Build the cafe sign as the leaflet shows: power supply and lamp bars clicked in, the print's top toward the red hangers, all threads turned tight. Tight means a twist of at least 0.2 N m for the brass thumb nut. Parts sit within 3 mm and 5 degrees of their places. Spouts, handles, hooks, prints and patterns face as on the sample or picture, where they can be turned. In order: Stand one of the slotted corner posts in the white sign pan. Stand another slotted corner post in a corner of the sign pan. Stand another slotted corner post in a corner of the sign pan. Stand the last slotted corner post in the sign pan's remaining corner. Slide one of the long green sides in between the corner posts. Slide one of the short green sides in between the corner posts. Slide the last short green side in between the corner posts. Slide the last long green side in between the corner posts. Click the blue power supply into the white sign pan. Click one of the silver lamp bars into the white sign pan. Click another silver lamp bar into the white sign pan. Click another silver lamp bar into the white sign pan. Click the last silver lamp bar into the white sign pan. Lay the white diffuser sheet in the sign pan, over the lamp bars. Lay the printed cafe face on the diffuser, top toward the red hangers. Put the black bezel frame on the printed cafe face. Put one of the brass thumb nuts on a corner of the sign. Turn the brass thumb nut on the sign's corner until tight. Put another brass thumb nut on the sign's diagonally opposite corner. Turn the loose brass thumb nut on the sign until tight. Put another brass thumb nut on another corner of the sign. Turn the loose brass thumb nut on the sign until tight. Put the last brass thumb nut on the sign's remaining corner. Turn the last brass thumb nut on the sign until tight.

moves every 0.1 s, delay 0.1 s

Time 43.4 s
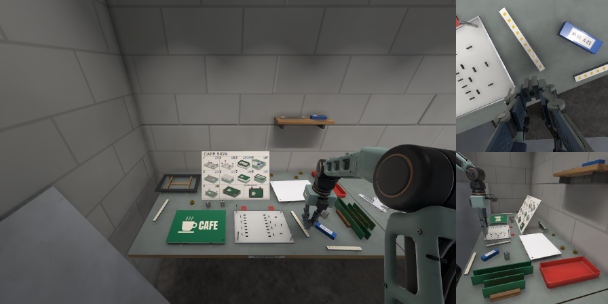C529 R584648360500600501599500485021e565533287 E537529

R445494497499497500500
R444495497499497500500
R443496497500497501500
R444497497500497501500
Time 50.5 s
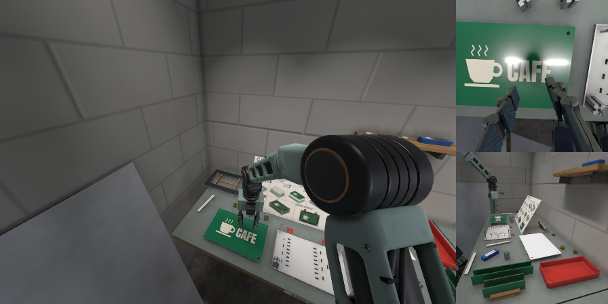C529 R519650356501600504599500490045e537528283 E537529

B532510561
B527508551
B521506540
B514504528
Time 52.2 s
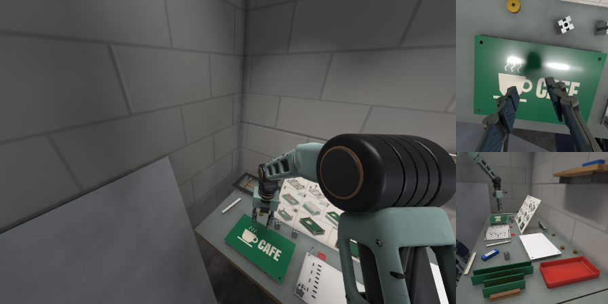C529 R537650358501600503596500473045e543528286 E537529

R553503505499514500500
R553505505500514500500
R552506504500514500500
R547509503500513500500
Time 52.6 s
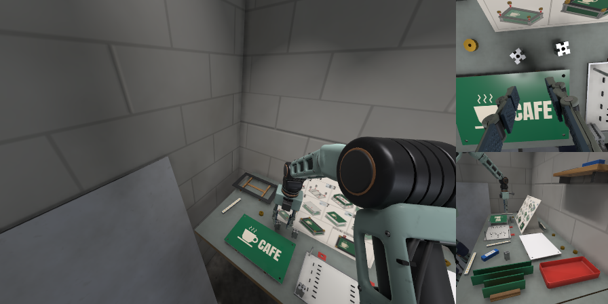C529 R560651360500600501588500453045e552531288 E537529

R539512503500511500500
R525513502500507500500
R512511501500503500500
R504507500
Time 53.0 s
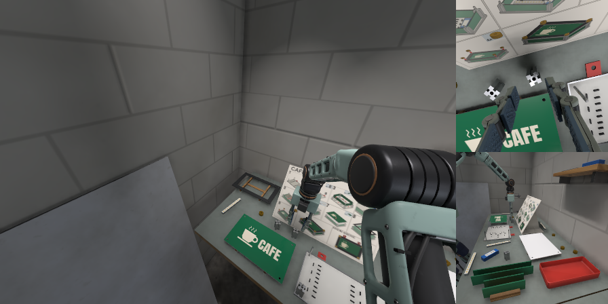C529 R577656361500600501580501440045e559536291 E537529

hold
hold
hold
R500499500500498500500
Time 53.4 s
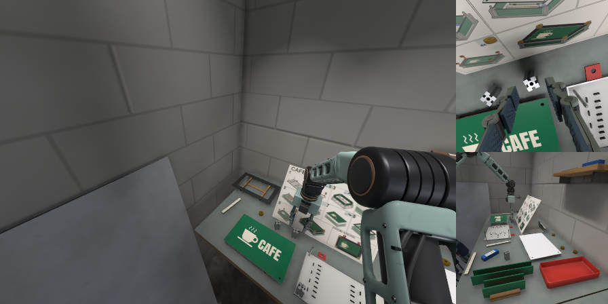C529 R578657361500600501580501439045e560537292 E537529

R500499500500496500500
R499500501500491500500
R499502501500488499500
R499507500500489500500
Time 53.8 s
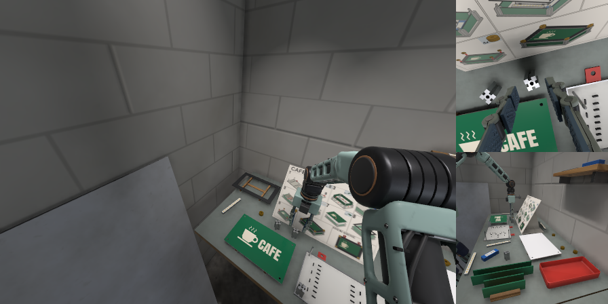C529 R578657362500600501584501445045e560537292 E537529

R499513499500492500500
R500518500
R500519500
R500517500
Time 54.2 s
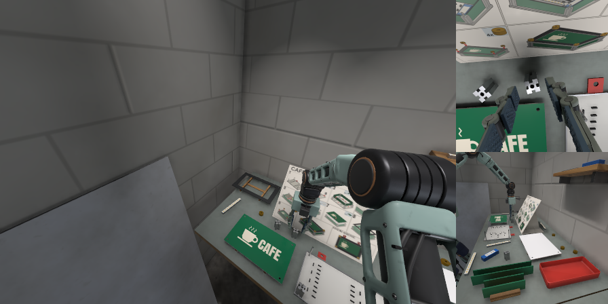C529 R577662362500600501590500456045e561539294 E537529

R501513500
R500507500
hold
hold
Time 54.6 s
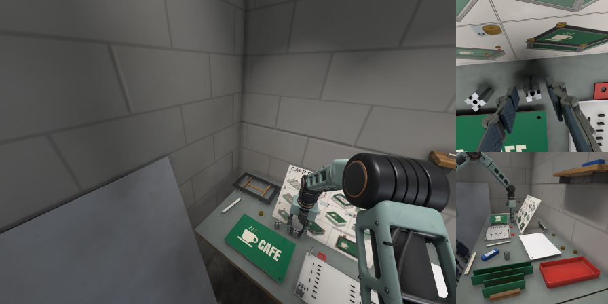C529 R578668362500600501590500456045e562542296 E537529

R500499500500500500460
R500500500500500500460
R500500500500500500460
R500500500500500500465
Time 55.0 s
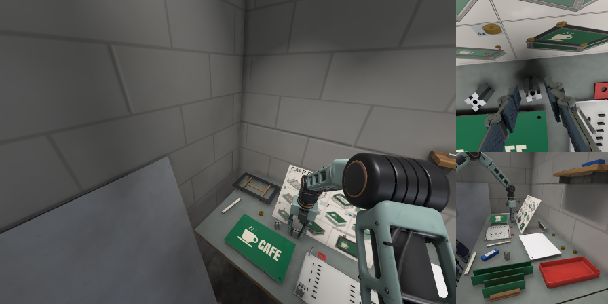C529 R578668362500600501590500455035e562542296 E537529

hold
hold
hold
hold
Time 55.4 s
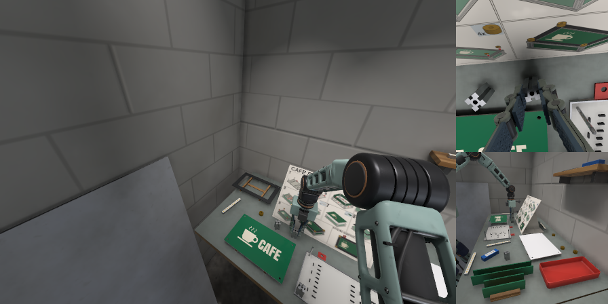C529 R578668362500600501590500456021e562542296 E537529

hold
hold
R501492499
R501483497
R503470490500502500500
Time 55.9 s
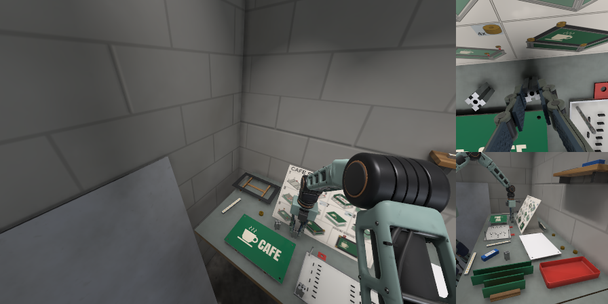C529 R578667361500600501590500456021e562541295 E537529

R506462482500504500500
R510460472500507500500
R513466464499509500500
R513479463499509501500
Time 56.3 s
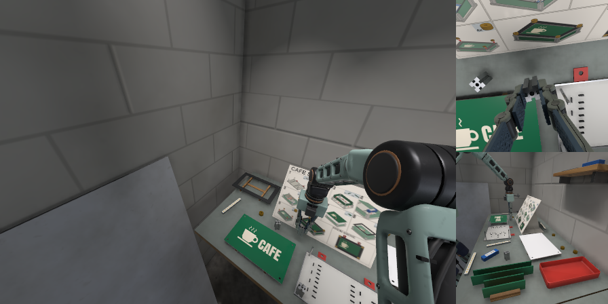C529 R580652354501600502587500450021e560530285 E537529

R512491466499509501500
R508503477499506500500
R504508489
R501507497
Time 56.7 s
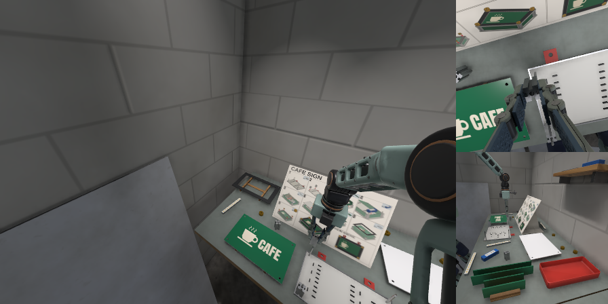C529 R585647340500600501580501440021e560523276 E537529

hold
hold
hold
R500502500500500501500
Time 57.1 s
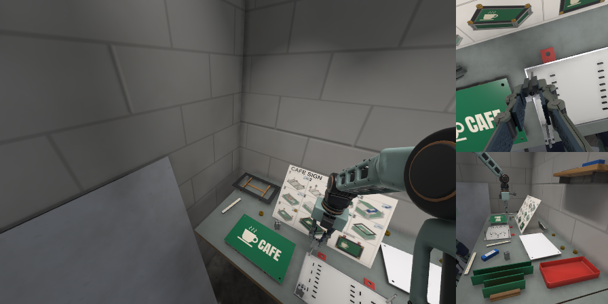C529 R586649339500600501580500440021e561523276 E537529

R500505499501501502500
R500507499
R500507500500500501500
R500508500
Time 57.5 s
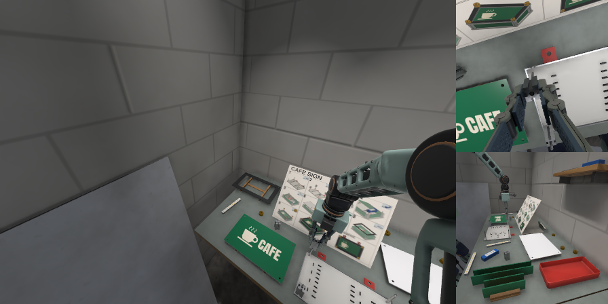C529 R586651339498600502579502439021e562524276 E537529

R500509500
R500510500
R500514500
R500520500
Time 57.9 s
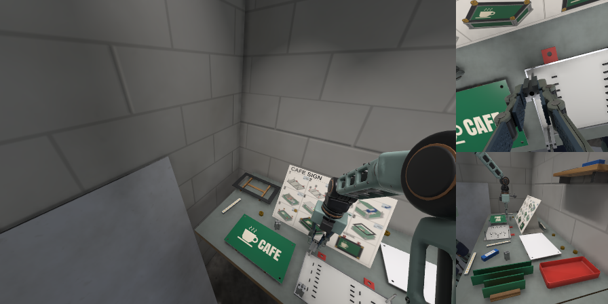C529 R586653340498600502580502440021e563525279 E537529

R500525500
R500529499
R500530499
R499528498
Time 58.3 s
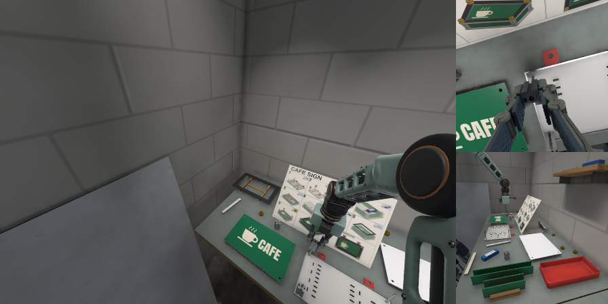C529 R586658340498600502580503440021e564527280 E537529

R499516499
R500509499
R500508500
hold
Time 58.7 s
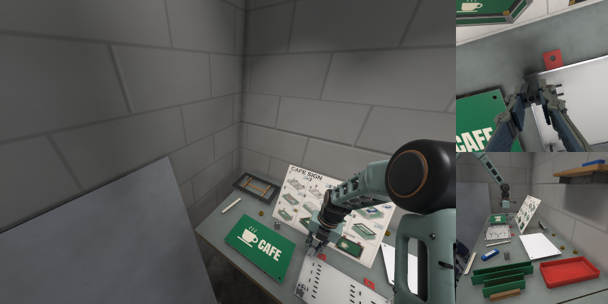C529 R586665339499600502580502440021e565530284 E537529

hold
hold
R500501499500500500511
hold
R500500500
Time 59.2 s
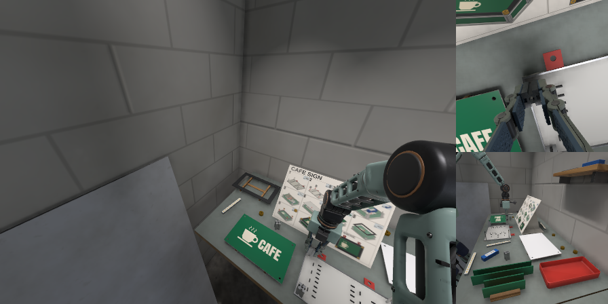C529 R586666339499600502580502440022e565531284 E537529

hold
hold
hold
R500494501500500500513
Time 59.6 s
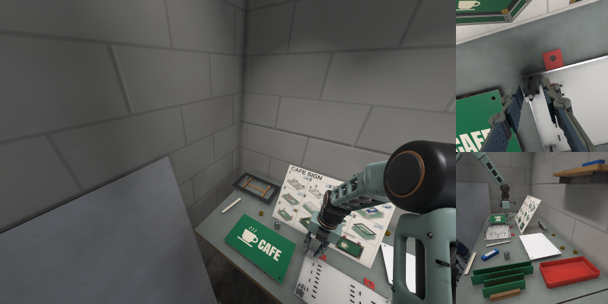C529 R586666339499600502580502440032e565531284 E537529

R499485501
R497473504500498500500
R494464508500496500500
R489462514499493500500
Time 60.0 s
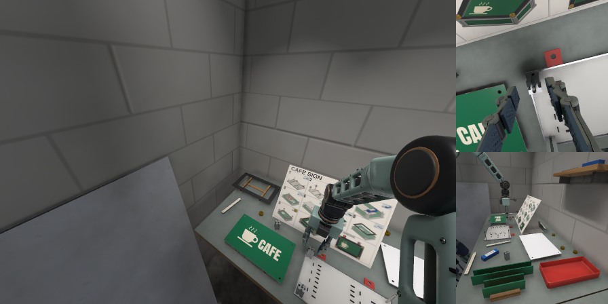C529 R585658340499600502581502441045e564528281 E537529

R485466520499490500500
R479475528500486500500
R475484533500483500500
R473493535500483499500
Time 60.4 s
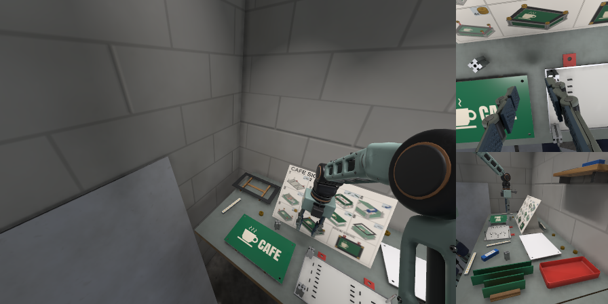C529 R577644350499600501590502456045e560525279 E537529

R473502536500482499500
R473511535500482499500
R474519534500483500500
R479525528501486500500
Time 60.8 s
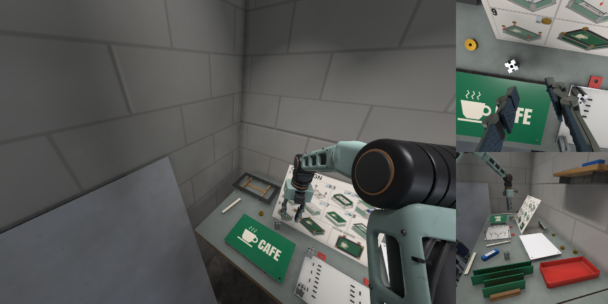C529 R565646365500600500598500481045e557532288 E537529

R485526520501490500500
R492521510501495500500
R497515504501498500500
R499507501
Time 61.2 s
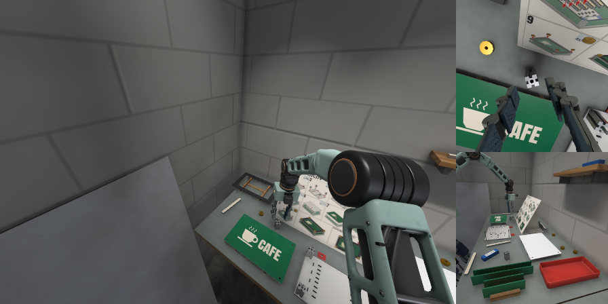C529 R560656372500600500600500494045e556541297 E537529

hold
R500500500
hold
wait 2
R500506500
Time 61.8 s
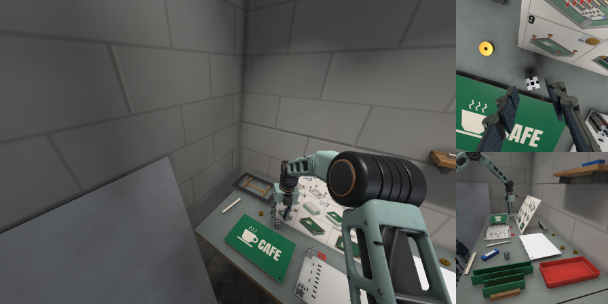C529 R560657372500600501600500494045e556542297 E537529

R501513500
R501519500
R500520500
R500518500
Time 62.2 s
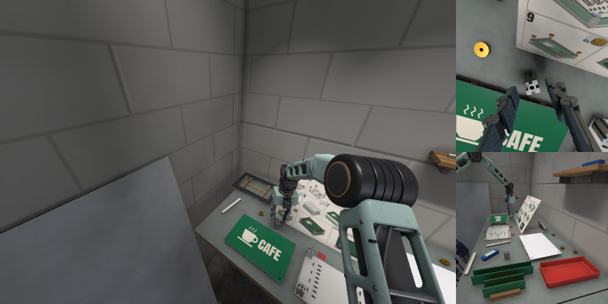C529 R560663373500600501600500494045e556544299 E537529

R500513500
R500507500
hold
hold
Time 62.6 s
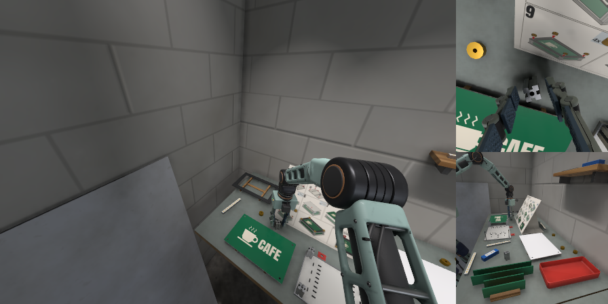C529 R560668373500600501600500494045e557547301 E537529

R500499500500500500460
R500499500500500500460
R500500500500500500460
R500500500500500500461
hold
